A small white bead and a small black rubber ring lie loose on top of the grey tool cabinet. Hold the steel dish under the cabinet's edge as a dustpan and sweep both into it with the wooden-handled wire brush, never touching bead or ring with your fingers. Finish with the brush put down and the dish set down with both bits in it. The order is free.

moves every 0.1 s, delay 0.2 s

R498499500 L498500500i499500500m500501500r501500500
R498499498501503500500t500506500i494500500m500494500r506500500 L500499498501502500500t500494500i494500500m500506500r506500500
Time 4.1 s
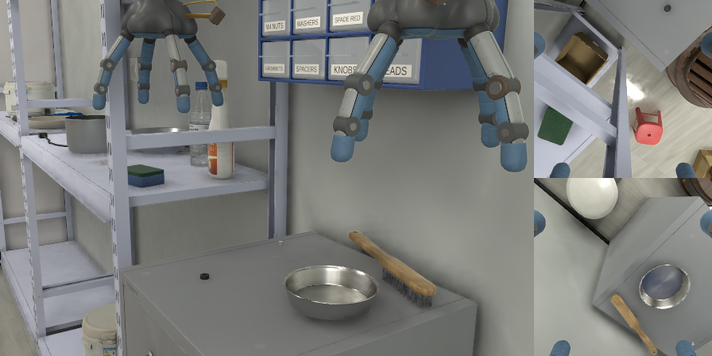C512 R541517395500600500450500587195t500390679i609500679m500609679r391500679e483453308 L451513494500600500550500413196t500610679i610500679m500390679r390500679e426447393

R498499496502506500500t500512500i489500500m500489500r511500500 L502499495502506500500t500488500i488500500m500512500r512500500
R498498490504513500500t500511500i489500500m500489500r511500500 L506499489503514499500t500489500i489500500m500512500r512500500
R498498483507522500500t500508500i489500500m500489500r511500500 L511499482505522499500t500492500i489500500m500511500r511500500
R498498479509527499500t500505500i489500500m500489500r511500500 L515498477507527499500t500494500i489500500m500511500r511500500
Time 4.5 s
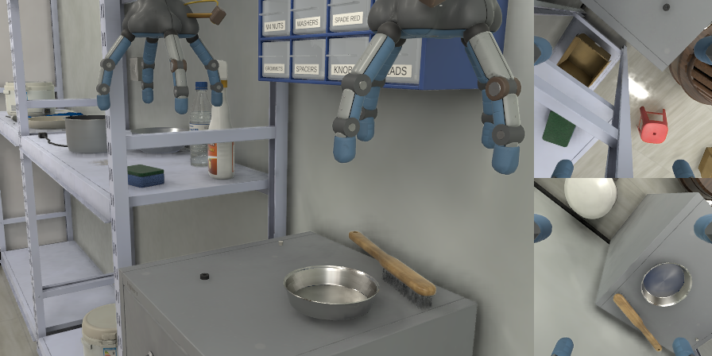C512 R541517394500600502456498590181t500400679i601500679m500601679r399500679e482454307 L452513493500600502544502410181t500600679i600500679m500400679r400500679e425448391

R497498479510530499500t500505500i489500500m500489500r511500500 L516498476507530499500t500495500i489500500m500511500r511500500
R497499484510531500500t500506500i489500500m500489500r511500500 L517499476507531499500t500494500i489500500m500511500r511500500
R498499491510531500500t500507500i489500500m500489500r511500500 L517500476507531499500t500493500i489500500m500511500r511500500
R498499496510531500500t500508500i489500500m500489500r511500500 L517500476507531498500t500492500i489500500m500511500r511500500
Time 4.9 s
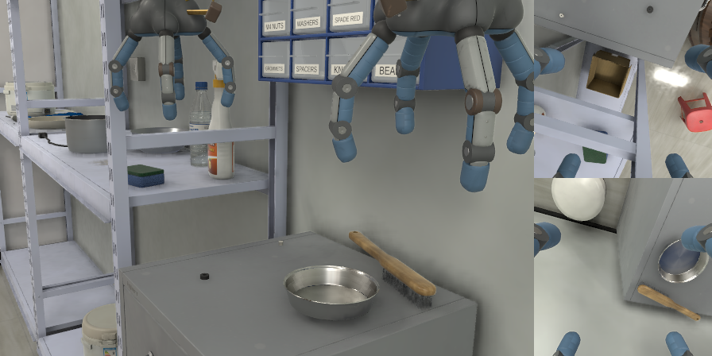C512 R541517387503599514492486599162t500407679i589500679m500589679r411500679e467463302 L458513485503599511508510401162t500593679i588500679m500412679r412500679e412455383

R498499497510531499500t500508500i489500500m500489500r511500500 L517500476507531498500t500491500i489500500m500511500r511500500
R498499496510530499500t500509500i489500500m500489500r511500500 L517500476507531499500t500491500i488500500m500512500r512500500
R498499496510530499500t500509500i489500500m500489500r511500500 L517499476508532499500t500491500i488500500m500512500r512500500
R498499496510531499500t500509500i488500500m500488500r512500500 L517500475507532498500t500491500i488500500m500512500r512500500
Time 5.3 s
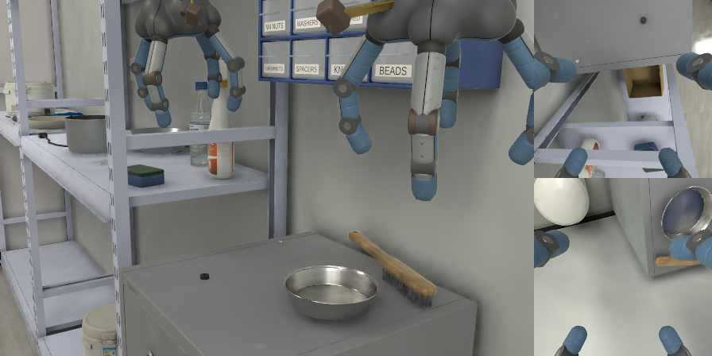C512 R541516384512596527538471588139t500416679i575500679m500575679r425500679e450471305 L467513474512597519462522410139t500583679i575500679m500425679r425500679e396462380

R498498496510531499500t500509500i488500500m500488500r512500500 L516501475507531498500t500491500i488500500m500512500r512500500
R497498497510531500500t500510500i488500500m500488500r512500500 L516501477507531499500t500489500i488500500m500512500r512500500
R497499498510531500500t500511500i487500500m500487500r513500500 L517500477507531499500t500488500i488500500m500512500r512500500e485505505
R498499498510531499500t500512500i487500500m500487500r513500500 L517501476507531499500t500488500i489500500m500511500r511500500e497497488
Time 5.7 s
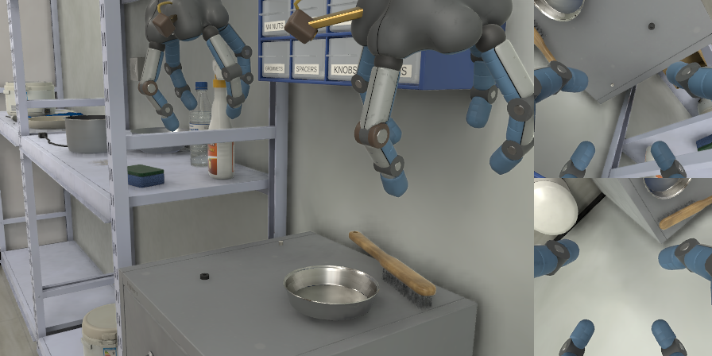C512 R542516382529590533576458550110t500430679i560500679m500560679r440500679e433476312 L477513462525594523422533447109t500570679i559500679m500441679r441500679e380469383

R499498497510531499500t500513500i487500500m500487500r513500500 L517501475507531499500t500487500i494500500m500506500r506500500e503492479
R498498496510531499500t500513499i494500499m500494499r506500499 L516501476507531498500t500487500i496500500m500504500r504500500e505491479
R498498497510531499500t500513499i494500499m500494499r506500499 L517501476507531498500t500496499i494500499m500506499r506500499e507491480
R498498498509530500500t500509500i499500500m500499500r501500500e482499515 L516501476508532499500t500490496i483500494m500517494r517500494e509491483
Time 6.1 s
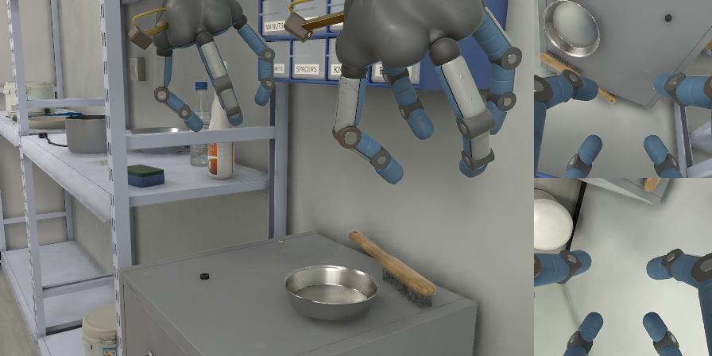C512 R542515381542586530589454508083t500443679i546500679m500546679r454500679e419477320 L484513453534592519408537487084t500556679i548500679m500452679r452500679e376469380

R498499498509528500500t500505498i488500497m500488497r512500497 L517501477508532499500t500498499i498500499m500502499r502500499e504497496
R498499499507523499500t500501500i498500500m500498500r502500500 L517501479507530499500t500492499i493500498m500507498r507500498e496507515
R498499500504515499500t500501500i499500500m500499500r501500500 L515502481507528499500t500501502i509500503m500491503r491500503e492512526
R498498500502508500500t500510498i490500496m500490496r510500496 L511501484505523499500e494510524
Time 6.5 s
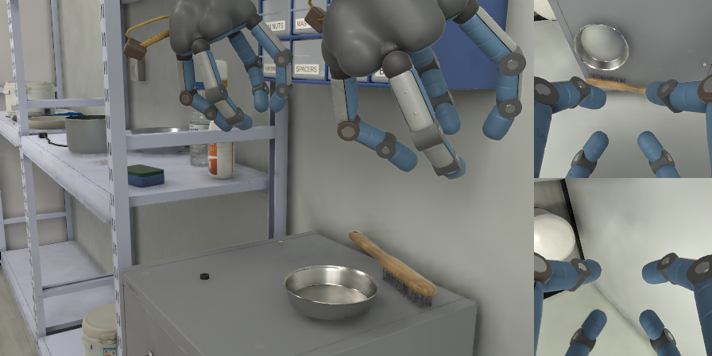C512 R542515378554582520580458458061t500456678i537500678m500537678r463500678e410477326 L494514440544589510416536541064t500546677i538500676m500462676r462500676e379466374

R498499500501503500500t500501501i502500501m500502501r498500501 L506501489503515499500e497507517
Rt500501500i499500500m500499500r501500500 L503500494502508499500
Rt500498502i507500503m500507503r493500503
hold
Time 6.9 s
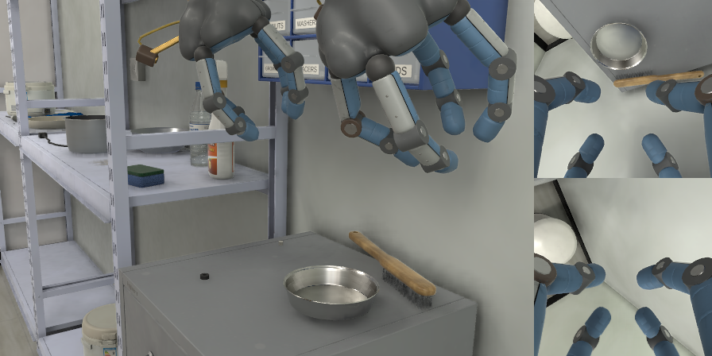C512 R542515379556581516575459448055t500460678i535500677m500535677r465500677e408476328 L499515434546589503433533567071t500546679i545500679m500455679r455500679e376470383

Ri504500501m500504501r496500501
hold
hold
hold
R498498500 L497499500
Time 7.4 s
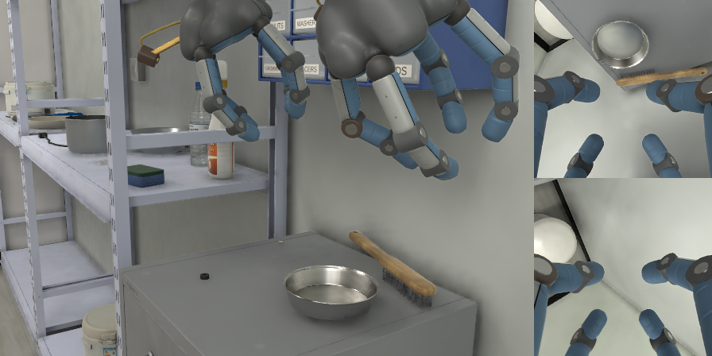C512 R542515378556581516575459448061t500460679i540500679m500540679r460500679e408476328 L500515434547588503434533567072t500546679i546500679m500455679r455500679e376470384

hold
hold
R498499500
hold
hold
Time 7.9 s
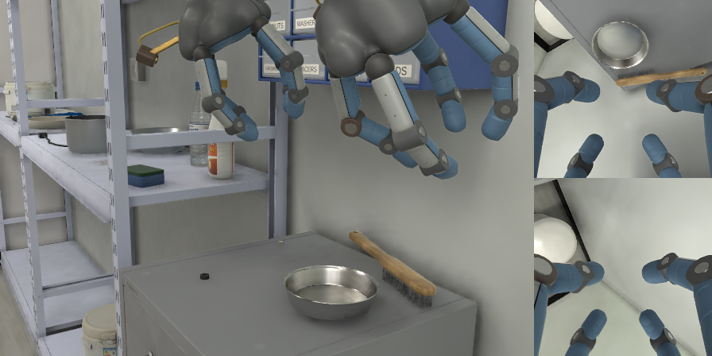C512 R542514378556581516575459448061t500460679i540500679m500540679r460500679e407476328 L499514434547588503434533567072t500546679i546500679m500455679r455500679e375470384

R499502500e503504496 L498502500e502503500
R499508500e503509496 L498508500e502508500
R498513500e503515498 L499514500e502514500
R499518500e502519499 L499518500e502519501
R499523500e501521499 L499522500e501521501
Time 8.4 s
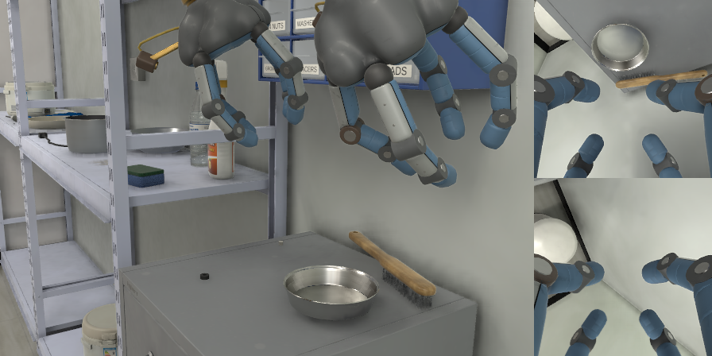C512 R542517379556581516575459448061t500460679i540500679m500540679r460500679e408478328 L499517434547588503434533567072t500546679i546500679m500455679r455500679e375472384

R499525500e501521499 L498525500e500521501
R498522500e501521499 L498523500e500521501
R498519500e502521498 L498520500e502521501
R498519500e502521498 L499519500e502520500
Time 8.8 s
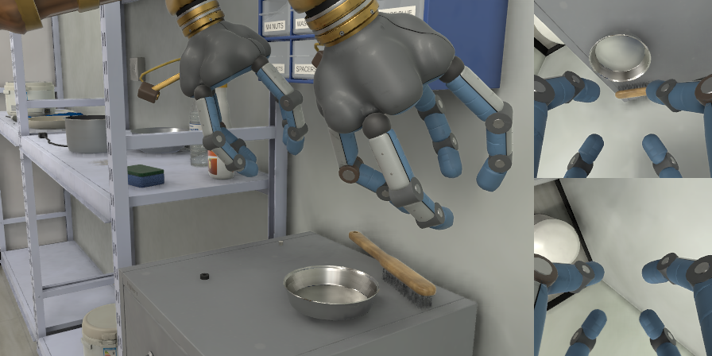C512 R542528379556581516575459448061t500460679i540500679m500540679r460500679e407487328 L499528434546588503434533567072t500546679i546500679m500455679r455500679e375481385

R499520500e502521498 L499520500e502520501
R499520500e502521498 L499520500e501520501
R499518500e503521498 L498519500e502520500
R499518500e502521498 L498519500e502520500
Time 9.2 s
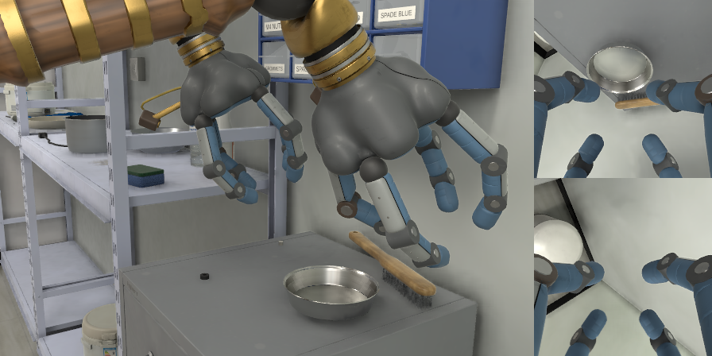C512 R542537379556581516575459448061t500460679i540500679m500540679r460500679e407496328 L499537434547588503434533567072t500546679i546500679m500455679r455500679e375490385

R499519500e502521498 L499519500e502520501
R498520500e502520498 L499519500e502520501
R498519500e502520499 L498519500e502520500
R499519500e502521499 L498520500e501520500
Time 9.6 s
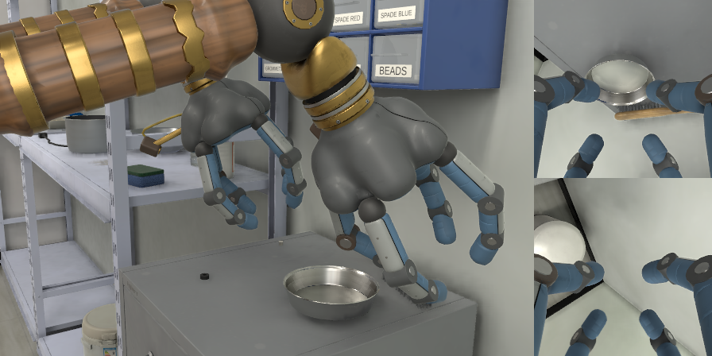C512 R542546379556581516575459448061t500460679i540500679m500540679r460500679e407505328 L499546434547588503434533567072t500546679i546500679m500455679r455500679e375499385

R499519500e502521498 L499519500e502520500
R499519500e502521498 L499519500e502520501
R499519500e502521498 L499519500e502520501
R499517500e503521498 L498517500e502520500
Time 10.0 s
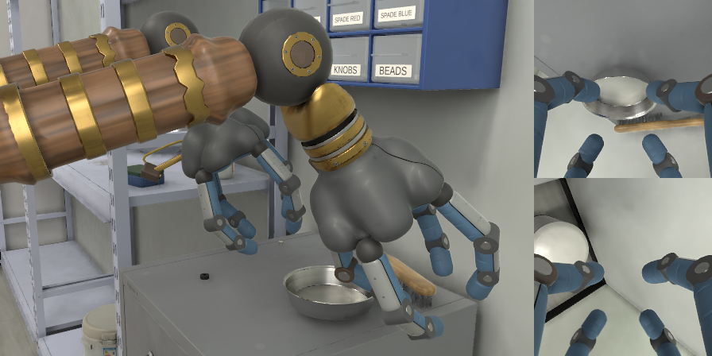C512 R542555379556581516575459448061t500460679i540500679m500540679r460500679e407514328 L499555434547588503434533567072t500546679i546500679m500455679r455500679e375508385

R499512500e504521498 L498513500e503519499
R499506500e503513498 L499507500e503512499
Re502504498
hold
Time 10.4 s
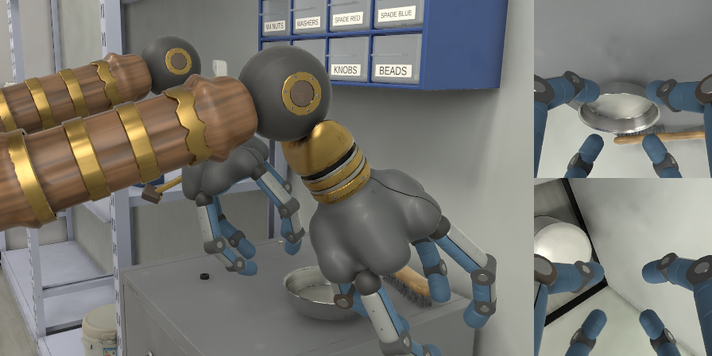C512 R542562379556581516575459448061t500460679i540500679m500540679r460500679e408523328 L499562434547588503434533567072t500546679i546500679m500455679r455500679e375517384

hold
hold
L503505499t500499500i499500500m500501500r501500500
R499500500 L508510499t500493500i493500500m500507500r507500500
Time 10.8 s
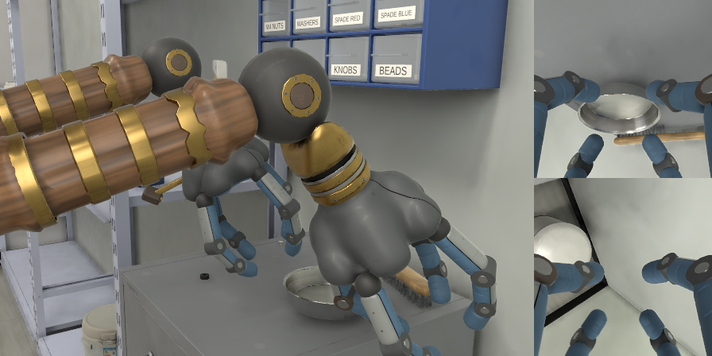C512 R542562379556581516575459448061t500460679i540500679m500540679r460500679e408524328 L499562434547588503434533567072t500546679i546500679m500455679r455500679e376518384

L511516498499501499500t500488500i488500500m500512500r512500500
L512521498t500488500i488500500m500512500r512500500
L508523499t500498499i496500499m500504499r504500499
L504522499t500490496i485500494m500515494r515500494e504500501
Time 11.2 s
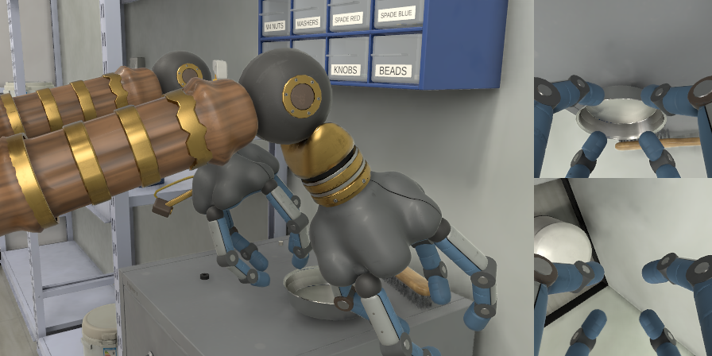C512 R542562379556581516575459448061t500460679i540500679m500540679r460500679e408524328 L503567433547588502434533568055t500537679i538500679m500463679r463500679e378517385

L502519500t500496500i496500500m500504500r504500500
L501515500t500493498i489500496m500511496r511500496
L500508500t500487494i481500490m500519490r519500490
Lt500501501i501500501m500499501r499500501
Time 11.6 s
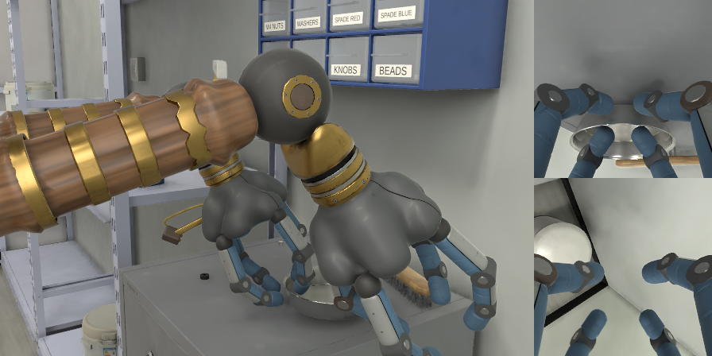C512 R542562379556581516575459448061t500460679i540500679m500540679r460500679e408524328 L506577433547588502435534568037t500529677i528500677m500473677r473500677e379518386

Lt500498500i497500500m500503500r503500500
Lt500509505i514500508m500486508r486500508
Lt500503502i506500504m500494504r494500504
Lt500500502i502500503m500498503r498500503
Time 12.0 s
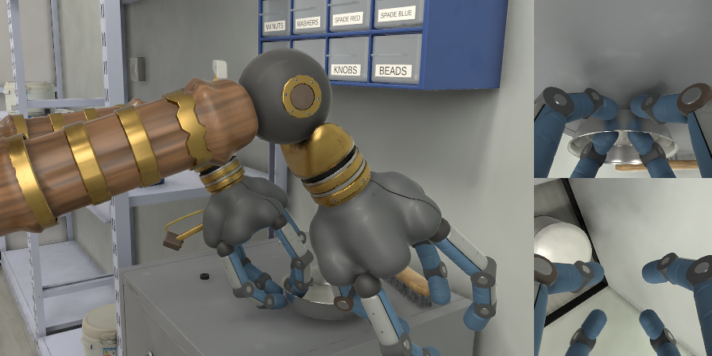C512 R542562379556581516575459448061t500460679i540500679m500540679r460500679e408524328 L506578433547588502435534568025t500525676i521500675m500480675r480500675e379518386

Li497500501m500503501r503500501
Lt500496500i496500500m500504500r504500500
Lt500496500i495500500m500505500r505500500
Lt500496500i495500500m500505500r505500500
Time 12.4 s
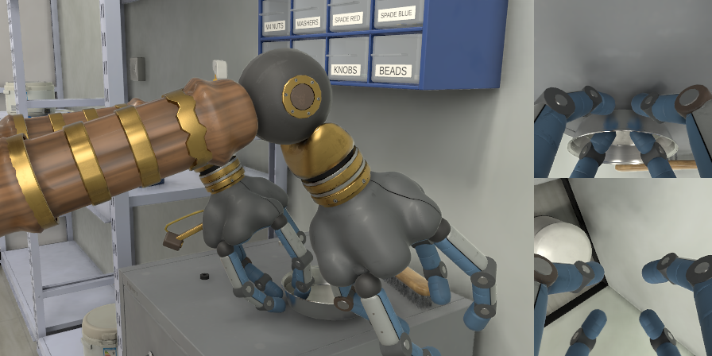C512 R542562379556581516575459448061t500460679i540500679m500540679r460500679e408524328 L506578433547588502435534568031t500526678i525500679m500475679r475500679e379518386

Lt500496500i495500500m500505500r505500500
Lt500496500i495500500m500505500r505500500
Lt500496500i495500500m500505500r505500500
Lt500496500i495500500m500505500r505500500
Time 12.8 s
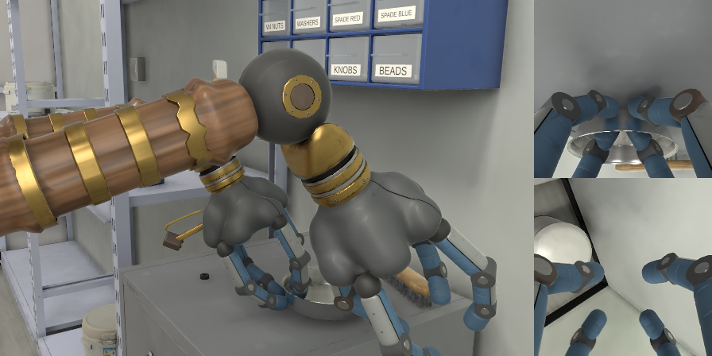C512 R542562379556581516575459448061t500460679i540500679m500540679r460500679e408524328 L506578433547588502435534568021t500521678i520500679m500481679r481500679e379518386

Lt500496501i494500500m500505500r505500500
Lt500496501i494500500m500506500r506500500
Lt500495500i500500499m500501499r506500499
Lt500499500r508500499
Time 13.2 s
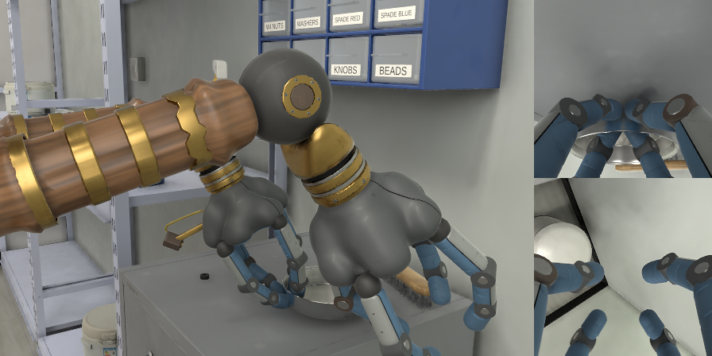C512 R542562379556581516575459448061t500460679i540500679m500540679r460500679e408524328 L506578433547588502435534568010t500516679i514500680m500486680r486500680e379518386

Lt500494496i489500494m500511494r510500494
Lt500485491i475500486m500525486r522501485
Lt500477484i465499476m500536475r533501474
Lt500475483i464499474m501536473r536501472
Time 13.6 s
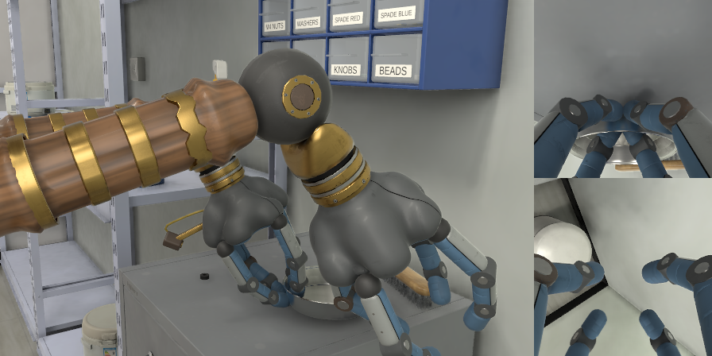C512 R542562379556581516575459448061t500460679i540500679m500540679r460500679e408524328 L506578433547588502435534568007t500514679i513501679m500487679r489499680e379518386

hold
Li466498475e498503509
Le494507519
Le492508524
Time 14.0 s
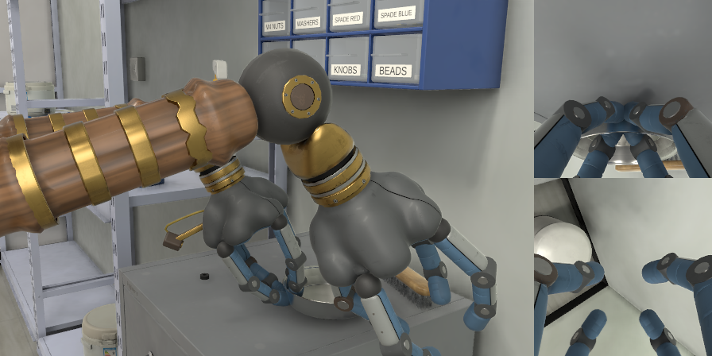C512 R542562379556581516575459448061t500460679i540500679m500540679r460500679e408524328 L506578433547588502435534568004t500512678i511501678m499489679r490500679e379518386

L499499501500500500500e493506523
Le494505522
Le495505520
Le495504518
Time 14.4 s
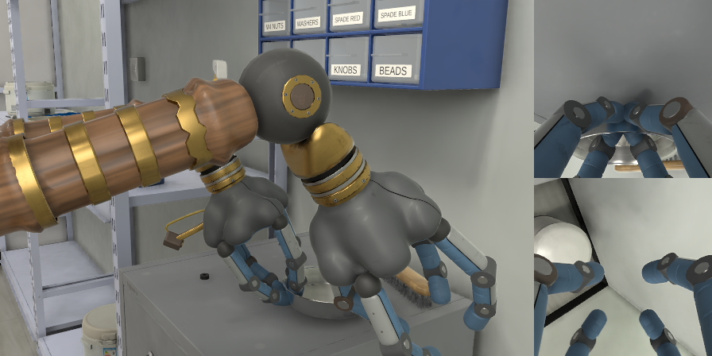C512 R542562379556581516575459448061t500460679i540500679m500540679r460500679e408524328 L506578433547588502434533568004t500512678i511501678m499489679r490500679e375521396

Le496503516
Le497502514
Le498502512
L498499500
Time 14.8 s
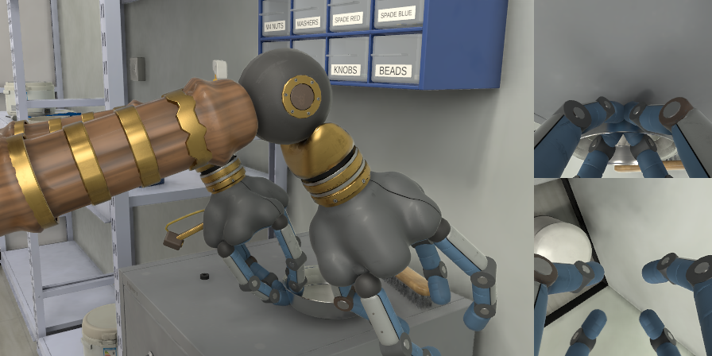C512 R542562379556581516575459448061t500460679i540500679m500540679r460500679e408524328 L506578434547588502434533568004t500512678i511501678m499489679r490500679e373523404

Le499501508
hold
Le500500507
Li467497476r535501472
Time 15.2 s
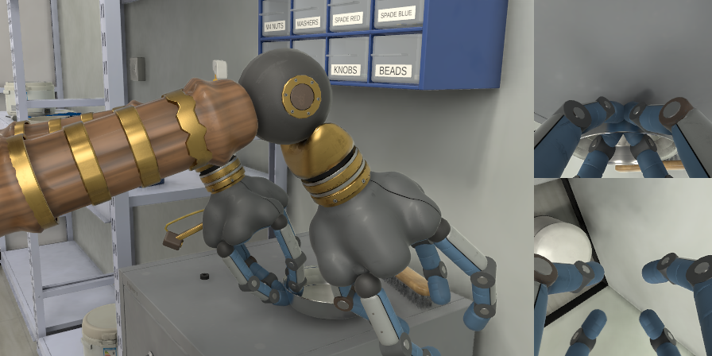C512 R542562379556581516575459448061t500460679i540500679m500540679r460500679e408524328 L506578433547588502434533568004t500512678i511501678m499489679r490500679e372523409

R498499501 L498498500e499500506
R498499507 L495492497
R498498516 L490485497
R497498529 L485477493500500500500
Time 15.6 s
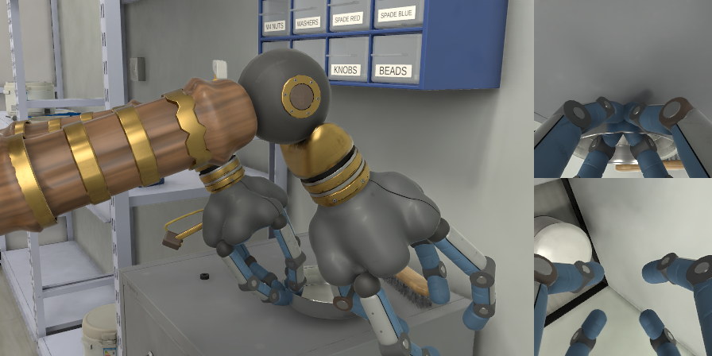C512 R542562379556581516575459448061t500460679i540500679m500540679r460500679e408524328 L506578433547588502434533568004t500512678i511501678m499489679r490500679e371524412

R496498539 L478475493
R496498543 L468483495
R496498543 L460492499
R496498544 L456498499499500501500
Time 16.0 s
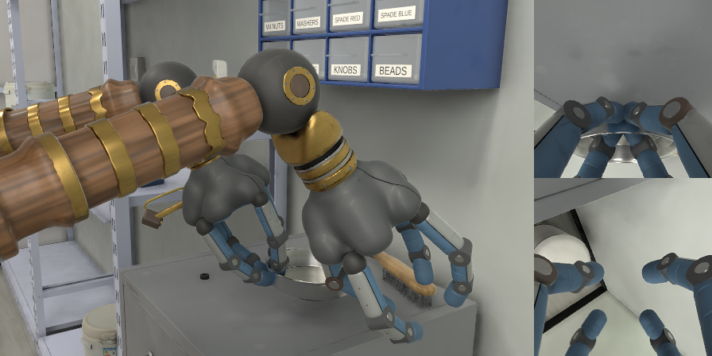C512 R541561393556581516575458448061t500460679i540500679m500540679r460500679e416525323 L498569430547588503434533568004t500512678i510501678m499489679r490500679e365524418

R496498544 L453500500
R497498545 L452501500499501501500
R496497547e552484511 L450501500499501501500
R496497549e548482519 L449500499499500501500
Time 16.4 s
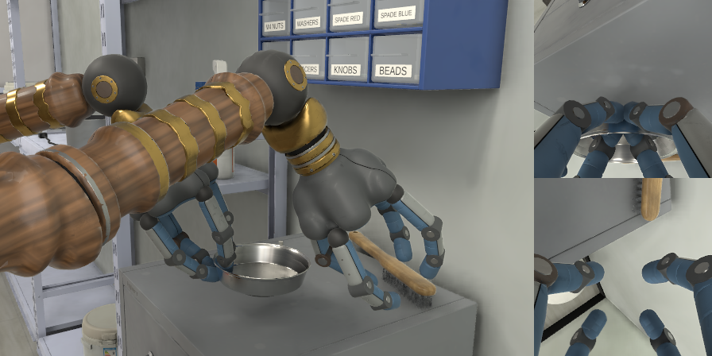C512 R539561412557581515574458448061t500460679i540500679m500540679r460500679e441522314 L479568430546589503434532567004t500512678i510501678m499489679r490500679e347523436

R496498550e542480527 L447500499498500502500
R496499551e536479534 L446501500
R496499552e530479538 L445501500
R496499552e525478541 L445500499499501501500i467496477m503535474
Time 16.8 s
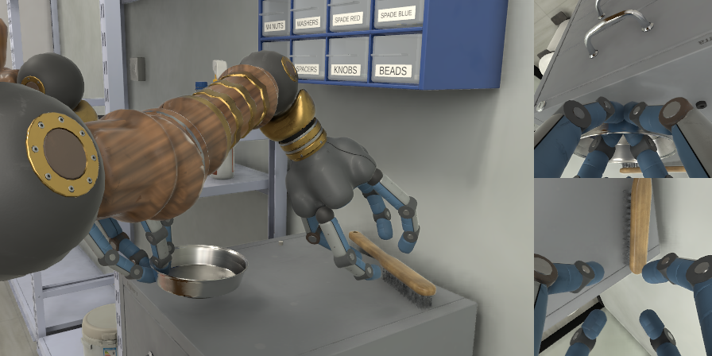C512 R538561434557581515574458448061t500460679i540500679m500540679r460500679e461514323 L456568429544590501433532567004t500512678i510501678m499489679r490500679e327516452

R496500551e521476544 L445500499
R496500550e516475546 L448504499499500502500
R496500550501499500500e511474548 L454513499
R496501549e506473549 L466522499499500501500
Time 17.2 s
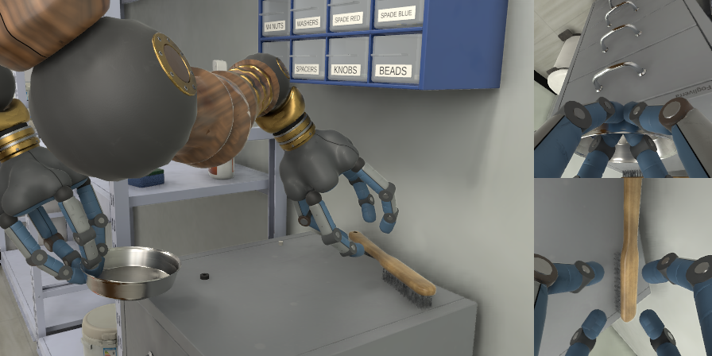C512 R536561457557581515574458448061t500460679i540500679m500540679r460500679e473504342 L432569429543590500433532567004t500512678i510501679m499489679r490500679e306504463

R496501546e501473548 L483533500
R497501538e497476542 L496535500499500501500
R498501525e496483529 L500526499
R498500513501500500500e497490517 L500514499
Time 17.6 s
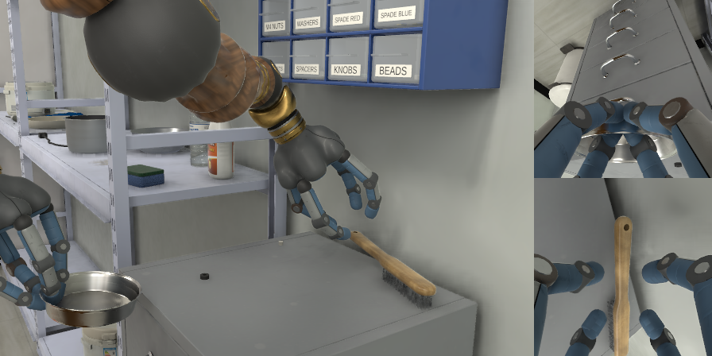C512 R534562478557581515574458448061t500460679i540500679m500540679r460500679e475492363 L420581429542591499432532566004t500512678i510501679m499489679r490500679e295496465

R499499504 L500505499
L500500498
hold
hold
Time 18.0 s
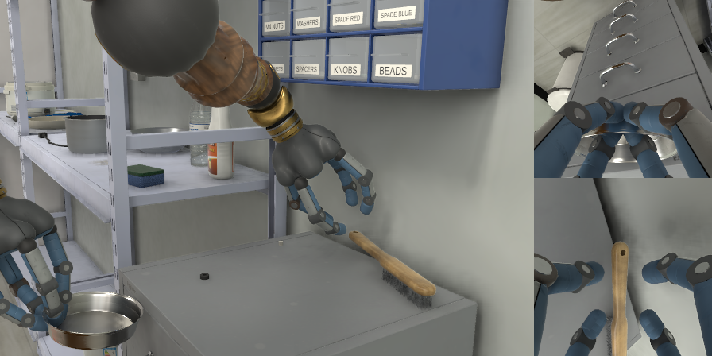C512 R534562484557581515574458447061t500460679i540500679m500540679r460500679e474487372 L421587429541591499432532566004t500512678i510501679m499489679r490500679e297498464

hold
Li467495476r536502471
R500499497 L501499498
hold
hold
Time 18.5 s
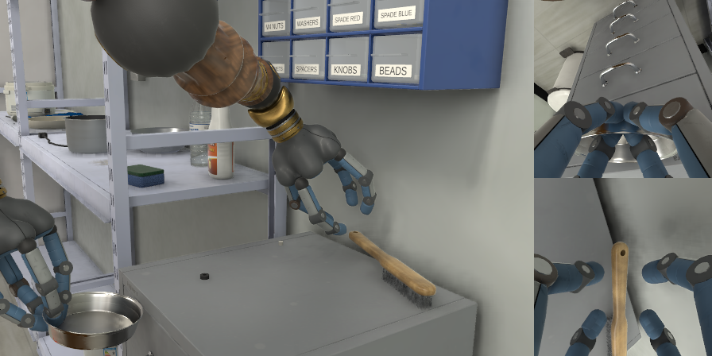C512 R534562484557581516574458448061t500460679i540500679m500540679r460500679e474487372 L421587429541591499432532566004t500512678i510501679m499489679r490500679e297498464

R500499498
hold
Rt500503500i498500500m500498500r502500500
R502503497t500503499i498500499m500498499r502500499
R505508495t500510496i487500495m500487495r513500495
